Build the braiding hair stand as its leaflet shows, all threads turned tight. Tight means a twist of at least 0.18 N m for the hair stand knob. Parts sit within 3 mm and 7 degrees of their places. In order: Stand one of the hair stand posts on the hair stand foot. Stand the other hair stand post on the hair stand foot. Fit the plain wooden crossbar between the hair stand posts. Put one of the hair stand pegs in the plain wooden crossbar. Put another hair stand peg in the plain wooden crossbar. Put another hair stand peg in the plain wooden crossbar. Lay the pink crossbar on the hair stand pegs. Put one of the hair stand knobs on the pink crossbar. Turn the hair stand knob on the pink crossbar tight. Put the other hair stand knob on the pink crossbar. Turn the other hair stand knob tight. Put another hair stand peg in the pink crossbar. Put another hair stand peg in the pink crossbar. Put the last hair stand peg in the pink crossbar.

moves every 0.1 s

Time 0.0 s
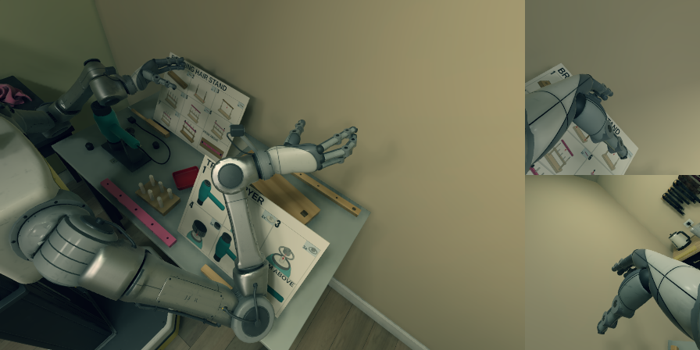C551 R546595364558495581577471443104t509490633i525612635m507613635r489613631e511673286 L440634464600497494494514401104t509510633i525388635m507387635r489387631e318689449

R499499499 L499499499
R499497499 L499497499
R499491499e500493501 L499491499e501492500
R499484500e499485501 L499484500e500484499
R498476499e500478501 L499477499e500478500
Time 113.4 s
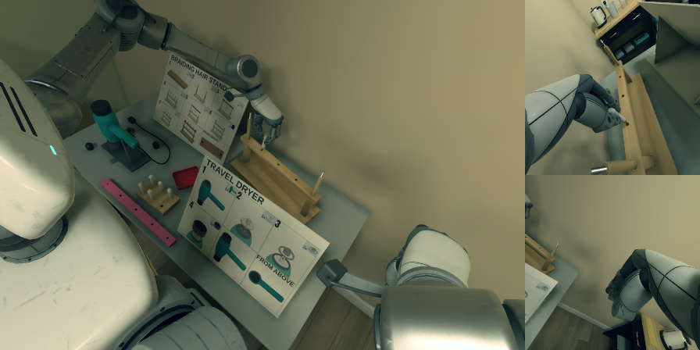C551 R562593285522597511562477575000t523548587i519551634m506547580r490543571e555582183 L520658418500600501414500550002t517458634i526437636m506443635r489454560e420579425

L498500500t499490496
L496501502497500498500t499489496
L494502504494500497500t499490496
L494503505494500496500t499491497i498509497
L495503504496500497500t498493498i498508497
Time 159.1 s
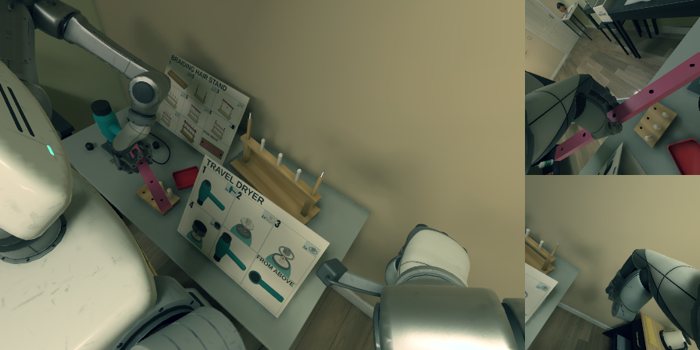C551 R562593286522597511562477575000t523548587i519551634m506547580r490543571e555582183 L431653379522598497581484556024t515471634i526431636m507430635r489454560e370568417

L526452513501516491500t502474492
L527455513501517491500t502474492
L527457512501517490500t502474492
L527461512501517490500t502474492
L527464512502517491500t502474492
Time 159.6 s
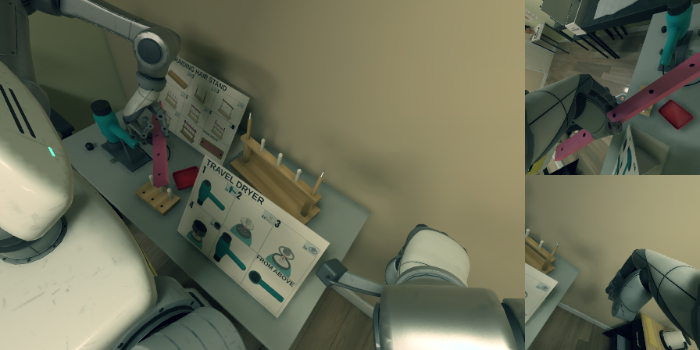C551 R562593285522597511562477575000t523548587i519551634m506547580r490543571e555582183 L445631386536593490590469530024t515471634i526431636m507430635r489453560e371560415

L527466511502518491500t502474492
L527468510502518491500t502474492e513488500
L527470510502518492500t502474492e515487500
L526471509502517492500t502474492
L526473509503517492500t502474492
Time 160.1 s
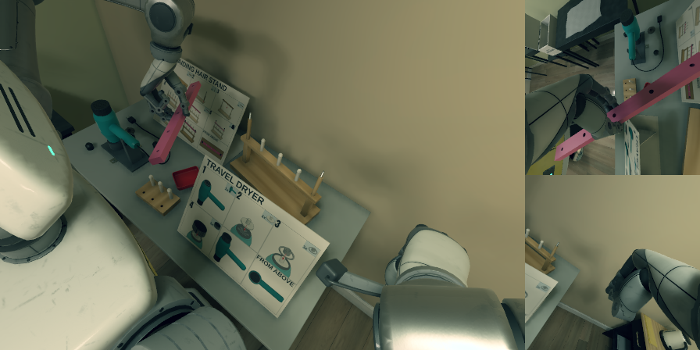C551 R562593285522597511562477575000t523548587i519551634m506547580r490543571e555582183 L459615391544588480589455500024t515471634i526431636m507430635r489453560e378554415

L525474508503518493500t502474492
L525476508503518493500t501474492
L525477507503518493500t501474492m499513495
L525478507504518493500t501474492
L524479506504518494500t501474492
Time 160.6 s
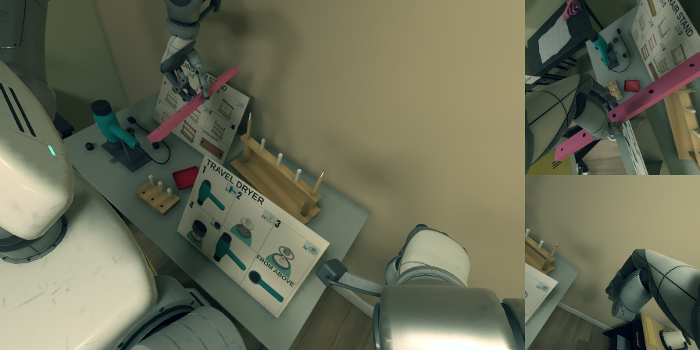C551 R562593286522597511562477575000t523548587i519551634m506547580r490543571e555582183 L473603395545584470578447468024t515471634i526431636m507430635r489453560e387551416

L524480506504518494500t501474492e517492499
L524481506504518494500t501474492
L524482505505517494500t501474492
L523484504505517495500t501474492
L522485504505518495500t501474492
